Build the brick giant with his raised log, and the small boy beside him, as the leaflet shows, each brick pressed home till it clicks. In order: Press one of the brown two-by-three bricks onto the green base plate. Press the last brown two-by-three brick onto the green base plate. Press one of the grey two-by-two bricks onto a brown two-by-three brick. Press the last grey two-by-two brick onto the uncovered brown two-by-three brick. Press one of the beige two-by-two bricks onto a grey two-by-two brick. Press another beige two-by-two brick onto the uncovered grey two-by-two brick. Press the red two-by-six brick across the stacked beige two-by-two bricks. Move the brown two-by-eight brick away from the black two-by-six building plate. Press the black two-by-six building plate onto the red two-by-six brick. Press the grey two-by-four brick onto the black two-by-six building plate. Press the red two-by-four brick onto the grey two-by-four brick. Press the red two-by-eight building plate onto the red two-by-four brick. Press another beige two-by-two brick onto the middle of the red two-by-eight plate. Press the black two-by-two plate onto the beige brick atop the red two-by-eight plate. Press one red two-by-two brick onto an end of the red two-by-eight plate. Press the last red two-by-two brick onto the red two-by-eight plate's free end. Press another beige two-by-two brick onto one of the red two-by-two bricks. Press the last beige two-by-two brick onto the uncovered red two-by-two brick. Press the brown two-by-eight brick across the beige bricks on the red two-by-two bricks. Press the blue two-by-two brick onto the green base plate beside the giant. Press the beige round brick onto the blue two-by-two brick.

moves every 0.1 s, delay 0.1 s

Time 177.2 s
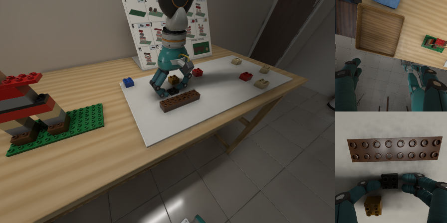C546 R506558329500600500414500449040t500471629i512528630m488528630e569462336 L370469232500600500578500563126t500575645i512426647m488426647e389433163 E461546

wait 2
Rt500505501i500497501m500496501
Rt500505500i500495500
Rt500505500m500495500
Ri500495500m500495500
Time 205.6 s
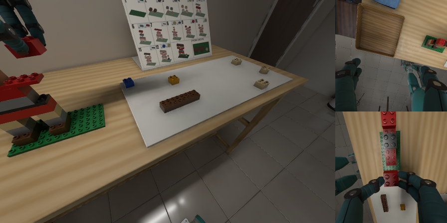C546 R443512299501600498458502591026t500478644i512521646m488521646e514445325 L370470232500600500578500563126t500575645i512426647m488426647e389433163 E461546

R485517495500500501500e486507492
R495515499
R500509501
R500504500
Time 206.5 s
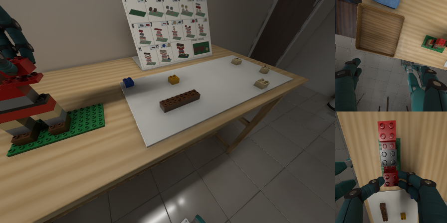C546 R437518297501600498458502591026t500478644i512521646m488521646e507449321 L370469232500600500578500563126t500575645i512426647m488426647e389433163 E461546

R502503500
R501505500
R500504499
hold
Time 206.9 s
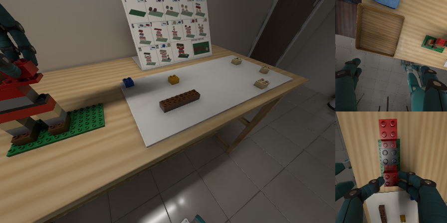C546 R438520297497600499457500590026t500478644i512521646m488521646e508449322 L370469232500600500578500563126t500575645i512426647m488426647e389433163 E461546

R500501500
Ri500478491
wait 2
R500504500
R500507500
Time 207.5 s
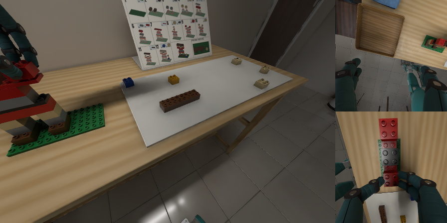C546 R438520297497600499457500590026t500478644i512521646m488521646e508449322 L370469232500600500578500563126t500575645i512426647m488426647e389433163 E461546

R500508500
R500509500
hold
R500507500
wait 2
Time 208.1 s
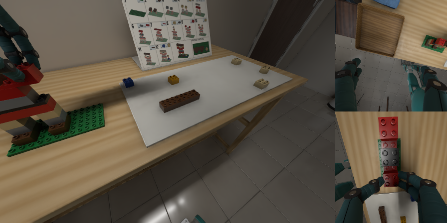C546 R438521297497600499457499590025t500479644i512521646m488521646e508450322 L370469232500600500578500563126t500575645i512426647m488426647e389433163 E461546

R500503500t500513496i500489497m500488497
R500500500t500500501i500499500m500499500
R500499500t500499500i500501500m500501500
R500498500t500498500i500502500m500503500
R500490500t500497499i500503500m500503500
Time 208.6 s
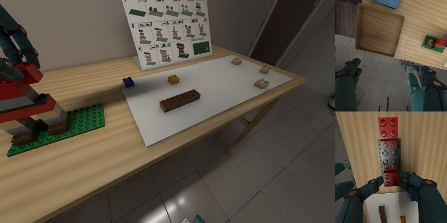C546 R438520297497600499457500590030t500476645i512523646m488522646e508450322 L370469232500600500578500563126t500575645i512426647m488426647e389433163 E461546

R503482501t500492500i500508500m500509500
R516481504t500490500i500510500m500510500
R529486508
R541496512500499499500e536491518
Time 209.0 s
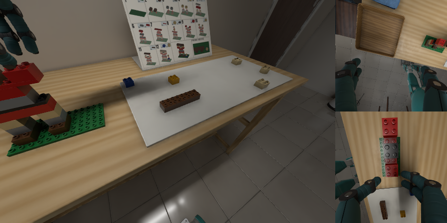C546 R443514298497600499457499590046t500468645i512531646m488531647e512447324 L370469232500600500578500563126t500575645i512426647m488426647e389433163 E461546

R548504514e542495519
R550508514t500499501e546499518
R551510514e548501516
R551510514500499499500e548500512
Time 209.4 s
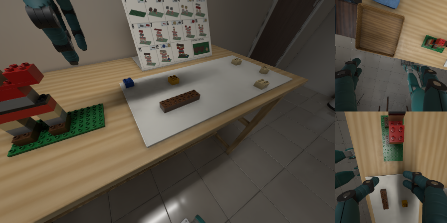C546 R464516304497600499456499590052t500465645i512534646m488534647e530445332 L370469232500600500578500563126t500575645i512426647m488426647e389433163 E461546

R550510514e549500509
R550509514e550499505
R551510514
R550509515500499499500
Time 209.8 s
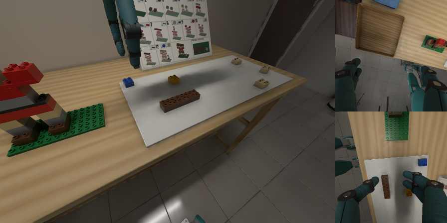C546 R486520310498600500455499589052t500465646i512534646m488534647e552444336 L370469232500600500578500563126t500575645i512426647m488426647e389433163 E461546

R551510515
R551510514
R550510514
R550510515500499499500
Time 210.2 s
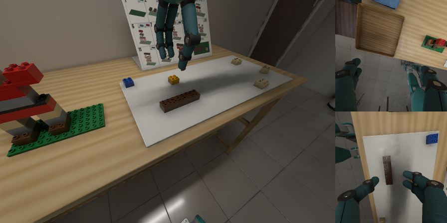C546 R509524316498600500455500589052t500465646i512534646m488534647e576444333 L370469232500600500578500563126t500575645i512426647m488426647e389433163 E461546

R551510514
R551509514
R551509514
R551510514501499499500
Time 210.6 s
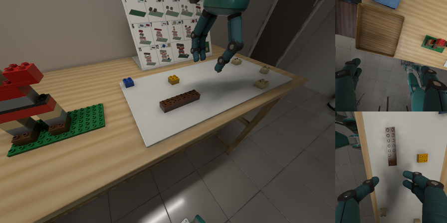C546 R531528322499600500454500589052t500465646i512534646m488534647e598442323 L370469232500600500578500563126t500575645i512426647m488426647e389433163 E461546

R551510515
R551509515
R551509514
R551509514500499499500e520491472
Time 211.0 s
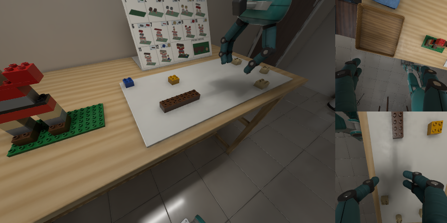C546 R553532328499600500453500588052t500465646i512534646m488534647e613436309 L370469232500600500578500563126t500575645i512426647m488426647e389433163 E461546

R551510514
R551510514
R550510513501499499500
R542511512
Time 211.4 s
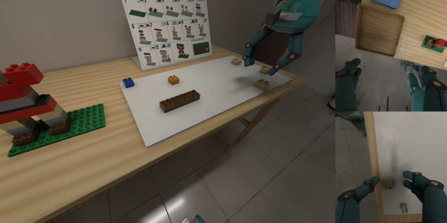C546 R578537335500600500452500588052t500465646i512534646m488534647e621432296 L370470232500600500578500563126t500575645i512426647m488426647e389433163 E461546

R532513509
R519514505
R508513502
R502508501
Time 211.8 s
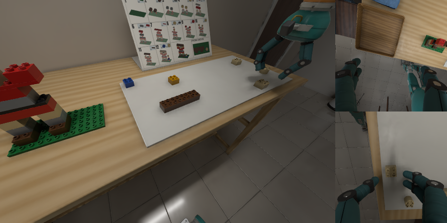C546 R588543337500600500451500587052t500465646i512534646m488534647e620432296 L370470232500600500578500563126t500575645i512426647m488426647e389433163 E461546

R500503500
hold
hold
hold
R498509500t500505500i500495500m500495500
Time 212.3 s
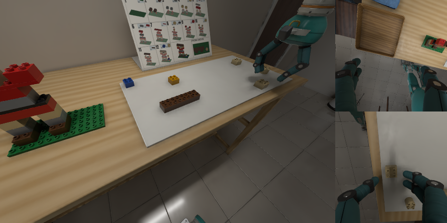C546 R588544337500600501452500587052t500465646i512534646m488534647e620432297 L370469232500600500578500563126t500575645i512426647m488426647e389433163 E461546

R497518500
R498519500t500505500m500495500
R499515500t500506500i500495500m500495500
R500510500500500500500t500506500m500495500
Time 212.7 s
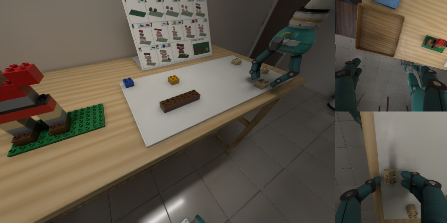C546 R587551337500600500452500588041t500471646i512528646m488528647e618435302 L370470232500600500578500563126t500575645i512426647m488426647e389433163 E461546

R500505500t500506500i500496500m500495500
R500502500t500506500i500496500m500495500
Rt500506500i500496500m500495500
Rt500503500i500496500m500495500
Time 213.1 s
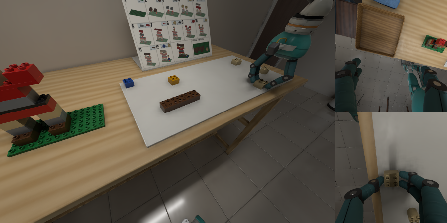C546 R587552338500600500452500587030t500477646i512524646m488524647e617435303 L370469232500600500578500563126t500575645i512426647m488426647e389433163 E461546

Rt500502499i500500501m500499500
Rt500512495i500492498m500491497
Rt500523490i500484494m500483494
Rt500529486i500478491m500477491
hold
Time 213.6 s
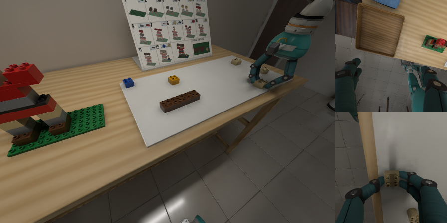C546 R587552337500600500451500587027t500479645i512523646m488522647e617435303 L370470232500600500578500563126t500575645i512426647m488426647e389433163 E461546

R500499500m500477491
R500491500
R499481499
R492472498e509493482
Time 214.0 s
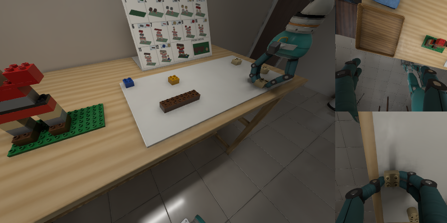C546 R587550337500600500451500587026t500480645i512523646m488522646e618434300 L370470232500600500578500563126t500575645i512426647m488426647e389433163 E461546

R483468495e509495483
R469474491499501500500
R456482488
R449488485
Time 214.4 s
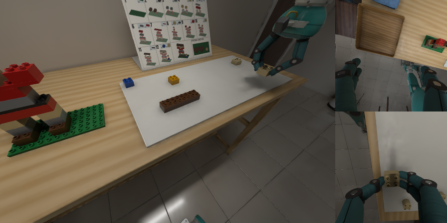C546 R579538335500600501452500588026t500480645i512522646m488522646e621432296 L370469232500600500578500563126t500575645i512426647m488426647e389433163 E461546

R448489485500501500500
R448489485
R448489484
R449489485499501501500
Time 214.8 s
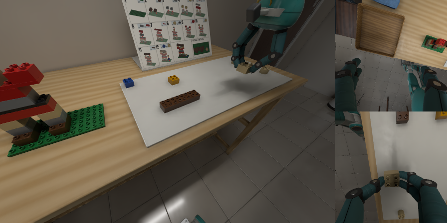C546 R557533329501600500453500588026t500480645i512522646m488522646e615435306 L370470232500600500578500563126t500575645i512426647m488426647e389433163 E461546

R449489485
R448489484
R448489484e458510531
R449489485499501500500e454506530
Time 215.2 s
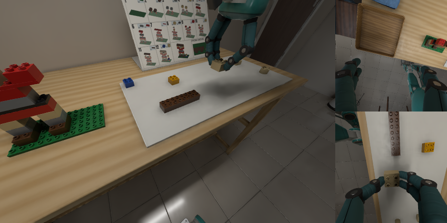C546 R534528322500600500454500589026t500480645i512522646m488522646e602441320 L370470232500600500578500563126t500575645i512426647m488426647e389433163 E461546

R449489485
R449489484
R449487484
R449489484500501500500
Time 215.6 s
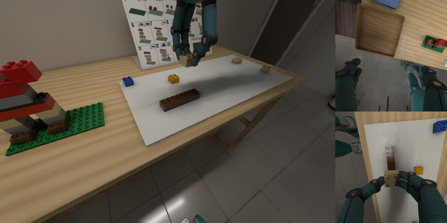C546 R512522315501600499454501589026t500480645i512522646m488522646e581442332 L370468232500600500578500563126t500575645i512426647m488426647e389433163 E461546

R449489485
R449489485e444498503
R449489484
R450489484500501501500t500526488i500478492
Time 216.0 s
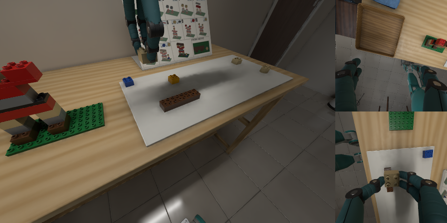C546 R487518308501600499455501589026t500480645i512522646m488522646e550443336 L370469232500600500578500563126t500575645i512426647m488426647e389433163 E461546

R450490484
R449488485
R449489485
R450491485500501500500e452497481
